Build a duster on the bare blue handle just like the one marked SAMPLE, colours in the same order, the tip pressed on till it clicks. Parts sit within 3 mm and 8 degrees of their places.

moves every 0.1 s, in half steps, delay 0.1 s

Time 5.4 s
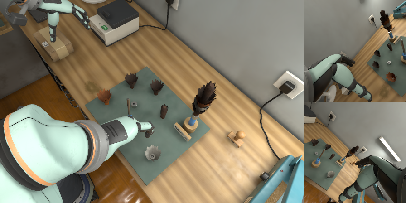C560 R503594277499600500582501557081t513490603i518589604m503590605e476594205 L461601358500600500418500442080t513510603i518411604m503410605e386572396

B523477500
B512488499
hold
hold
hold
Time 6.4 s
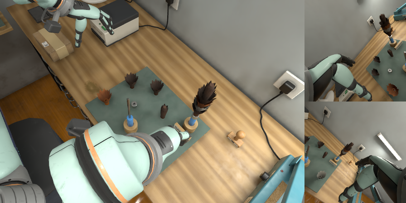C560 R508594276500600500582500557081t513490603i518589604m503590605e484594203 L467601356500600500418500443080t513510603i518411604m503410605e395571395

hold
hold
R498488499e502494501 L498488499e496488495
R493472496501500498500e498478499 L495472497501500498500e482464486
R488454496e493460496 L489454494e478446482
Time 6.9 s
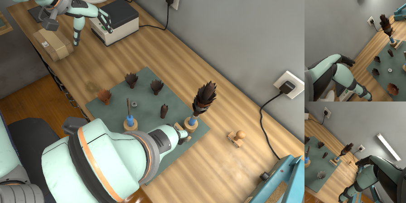C560 R508591276500600500582500557081t513490603i518589604m503590605e484592203 L467598356500600501418500443080t513510603i518411604m503410605e392567393

R488444496e494450499 L488444496e481442481
R492442498e496450503 L494442499e483444480
R499456502e497456501 L499456502e490454485
R503464504e496460498 L501466503e493460492
R501462503e495458497 L501464503e493458492
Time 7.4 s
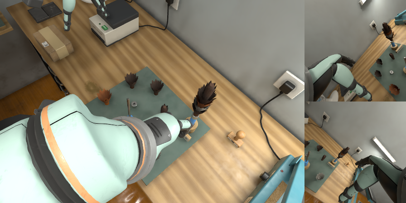C560 R507578275500600500582500557081t513490603i518589604m503590605e482579203 L465585356500600501418501443080t513510603i518411604m503410605e387552388

R497458501e494456499 L499460502e492456489
R495458502e496458500 L497462501e494458490
R498462504e497460501 L496464503e495460493
R502474505e496462495 L500474504e498464495
R503490504499500502500e499478497 L502490505499500502500e501478498
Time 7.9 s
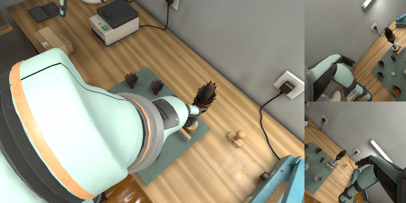C560 R508568275500600500582500557081t513490603i518589604m503590605e481567202 L466575356500600501418501443080t513510603i518411604m503410605e385540385

R501498503 L501500503
hold
hold
hold
R498520512510502503500t500501501i500499501m500498500 L502524501496504495500t500499500i500501500m500502500
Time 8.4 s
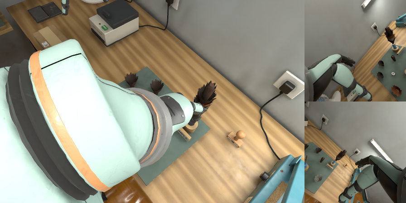C560 R509569276499600501582500557081t513490603i518589604m503590605e481566202 L467577356500600500418500443080t513510603i518411604m503411605e385540385

R505550525518504509500t500503501i500498501m500499500 L510558503491508495500t500493501i500507501m500507500
R512574538524506515500t500514503i500491502m500495500 L520582506488512496500t500488501i500512501m500512500
R515586544529508518500t500504501i500499500m500499500 L526594507488514494500t500487501i500513501m500512500
R514590546532508517500t500499500i500501500m500498500 L526598507486514493500t500495501i500502500m500501500
R513590545532506517500 L524598506486514493500t500485500i500509500m500504500
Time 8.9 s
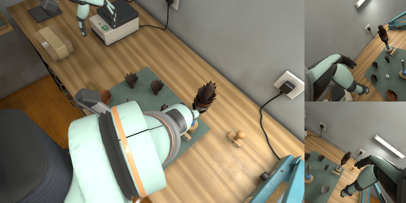C560 R512589287487596523585499552077t513496605i518585605m503586605e479572196 L473599357503599490412498452061t513497605i518424606m503422605e390553395

R513590545532506517500 L522598505486514493500t500498500i500502500m500504500
R513590545532508517500 L522600505486514493500t500491500i500506500m500505500
R512588542530508516500 L526600507486514493500t500504499i500498499m500501500
R511580540528506515500 L527600505484514492500m500501500
R508560529521504511500 L527602505484516492500i500498500
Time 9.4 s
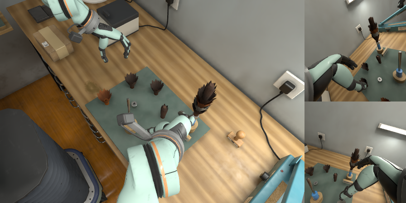C560 R516614300475583549588499547080t513493604i518586605m503586605e482579196 L481627358506597475407497465053t513493605i518427605m503426605e395575403

R503538520514504507500 L526602507486516493500
R500518509 L524600506486514493500t500501500
L524600506486512493500
L524596506487512491500e513578496
L522586505489512492500
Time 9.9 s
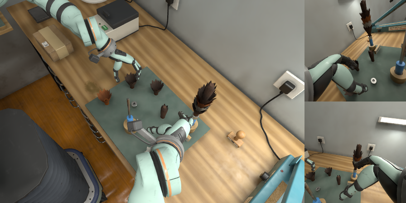C560 R517619302473579555589499545080t513493604i518586605m503586605e483582197 L489658359507592461402499480056t513495604i518427605m503427605e399598405

R497496501 L518566505491508495500
L511542506493504496500
L504518502497502496500
hold
L497496501
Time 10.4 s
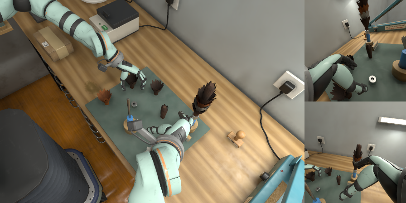C560 R517619302473579555589499545080t513493604i518586605m503586605e483582197 L492666359508590457401500483056t513495604i518427605m503427605e400606403

hold
hold
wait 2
R496494500
R495492502 L494494499
hold
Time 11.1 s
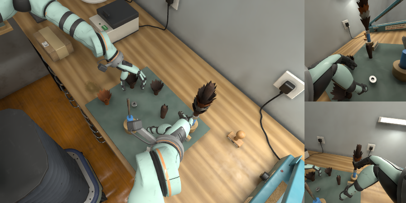C560 R517619302473579555589499545080t513493604i518586605m503586605e483582197 L492666359508590457401501483056t513495604i518427605m503427605e400606403

hold
L498496499
hold
L498506495t500494500i500504500m500505500
L499526481
L501542469i500504500m500505500
L502550465500502500500t500495500i500505500m500505500
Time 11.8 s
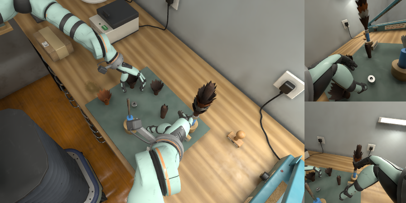C560 R517619302473579555589499545080t513493604i518586605m503586605e483582197 L492670356508590457401501483047t513490604i518430605m503431605e402610401

L501548467i500505500
L500538475500500500500i500502500m500501500
R496496500 L498524486t500493499i500504499m500502499
L498510495t500499500i500501500m500501500
hold
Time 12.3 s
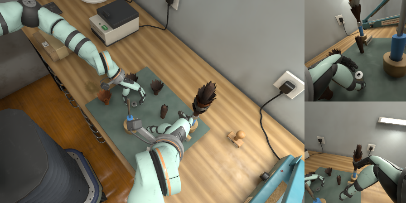C560 R517619302473579555589499545080t513493604i518586605m503586605e483581197 L493681350507590457401500484036t513484604i518436605m504435605e404618398

L496496500
hold
Lt500496500i500505500m500505500
Lt500490500i500511500m500511500
L496498500500498500500t500489500i500513500m500512500
Lt500490500i500506500m500506500
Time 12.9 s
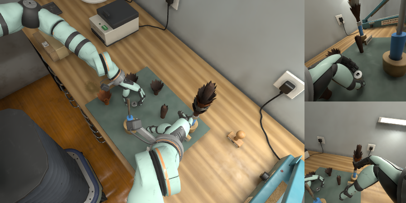C560 R517619302473579555589499545080t513493604i518586605m503586605e483581197 L493681350507590457401500483024t513479604i518443606m504443606e404618398

L497496501500500500500t500499500i500503500m500505500
Lt500498499i500503499m500501499
Lt500493498i500506498m500503498
L496484500t501489497i500507497
L496456500
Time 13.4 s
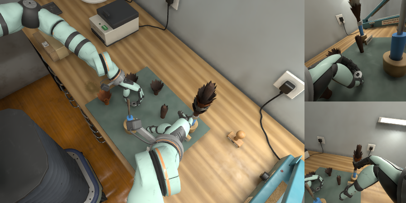C560 R517619302473579555589499545080t513493604i518586605m503586605e483582197 L493680350507590457401500483017t513477604i518447605m503446605e404617398

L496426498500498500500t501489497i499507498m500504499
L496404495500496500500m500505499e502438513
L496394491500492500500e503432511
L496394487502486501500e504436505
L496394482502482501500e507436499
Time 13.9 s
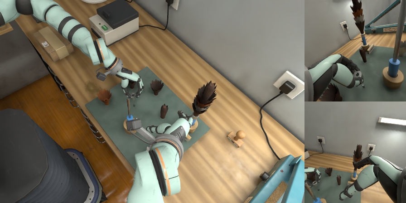C560 R517619302473579555589499545080t513493604i518586605m503586605e483582197 L492659348510590458403500478016t513476604i518448605m503447606e404602401

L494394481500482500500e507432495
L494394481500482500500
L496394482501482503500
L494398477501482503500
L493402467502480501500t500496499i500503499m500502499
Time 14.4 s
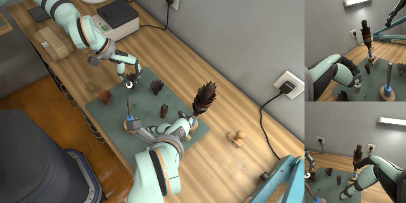C560 R517619302473579555589499545080t513493604i518586605m503586605e483581197 L492630343516591461408500461003t514468602i517454603m503450604e405582398

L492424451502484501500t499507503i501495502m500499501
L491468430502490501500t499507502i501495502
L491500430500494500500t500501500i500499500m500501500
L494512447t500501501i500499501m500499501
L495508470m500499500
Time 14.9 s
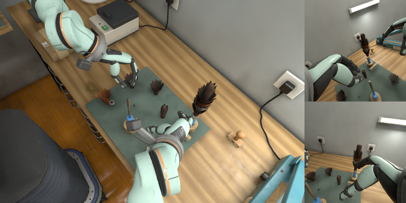C560 R517619302473579555589499545080t513493604i518586605m503586605e483581197 L491619328520591464413500450007t513471603i518451604m503451605e413573389

L496502491i500498501
hold
R495496502t500502500m500498500 L496496503t500501500i500499500m500498500
R478496516498496499500t500507500i500495500m500493500 L494496524496502498500t500507500i500493500m500493500
R457494539495492497500t500512500i500490500m500488500 L492494554493506496500t500512500i500488500m500488500
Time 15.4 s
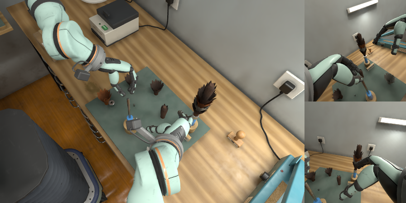C560 R516619303473579555589499545078t513495605i518585606m503584605e484582198 L490620326520591463413500451011t513473605i518449606m503448605e412574390

R438492558494488495500t500511500i500490500m500488500 L490492585489510494500t500516500i500484500m500485500
R424490571494486495500t500503500i500491500m500495500 L487494602486512493500t500518500i500483500m500483501
R418490575492484494500t500504500i500497500m500496500 L486494608486514493500t500518500i500482500m500482501
R420492571492484494500i500497500 L487492606486514493500t500519500i500482500m500482500
R421492569493484496500t500505500i500499500 L489492598486512493500
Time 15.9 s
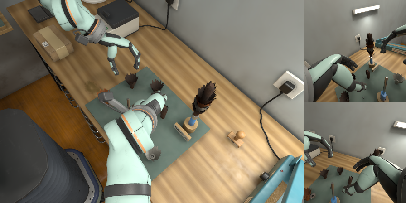C560 R498618320471584545583498556054t513506605i518572606m503572605e494586214 L488619351520585451408499460061t513497605i518423606m503424606e394583406

R418492570493484496500t500499500i500501500 L490494592488510494500
R420502571492484494500t500502500i500499500m500498500 L492494572491508495500
R423514570492484494500t501512498i500493499m500496499 L494496551495506497500
R434538562494486495500t500500499i500499500m500501500 L495496527496504498500
R448562552496488495500t500497500i500501500m500502500
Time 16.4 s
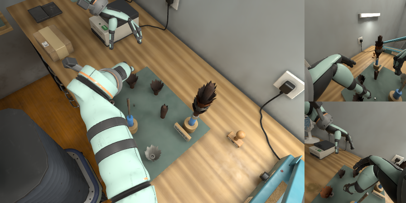C560 R475622341469589533573500569041t513514604i518568605m504569605e501589241 L486618371520579441405500468079t513507604i518416606m503415605e385589411

R470582532496492498500
R490596515498496499500
R503602504e498570504
R509604496t500499500e496570491
R512598495 L499498497
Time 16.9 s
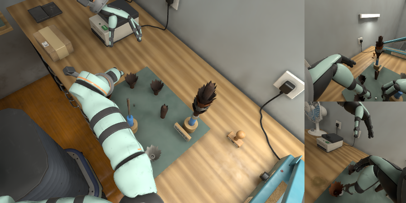C560 R473648346469590530569500572050t513508605i518570606m503571605e501606248 L486618371520579441405500468079t513507604i518416606m503415605e384589411

R512590495
R509570496
R505548496
R502524496
hold
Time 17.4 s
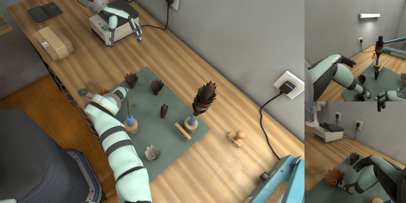C560 R475666346469590530570500572050t513508604i518570606m503571605e499618246 L487618371520579441405500468079t513507604i518416606m503415605e385589411

R498498499
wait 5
R499496497
hold
hold
R491520504500498500500t500502500i500499500m500498500
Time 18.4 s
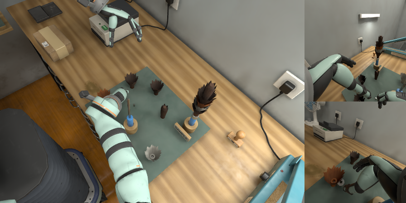C560 R475666345469590530570500572050t513508604i518570606m503571605e499618246 L487618371520579441405500468079t513507604i518416606m503415605e385589411

R485542510t500505500i500496500m500495500
R483552511t500505500 L499498497
R482552513502500501500t500505500i500495500m500495500
R485542510i500498500m500499500
R487530507t500507499i500495499m500498499e491520513
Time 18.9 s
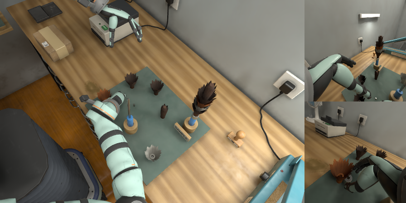C560 R471680349468590530569500572039t513514604i518565606m504565605e495629249 L487618371520579441405500468079t513507604i518416606m503415605e385589411

R492514503t499500500i500498500m500499500
Rt500499500
Ri500501500
hold
Rt500502500i500497500m500498500
R501498498t500508500i500491500m500492500
R501498498498500499500t500512500i500488500m500488500
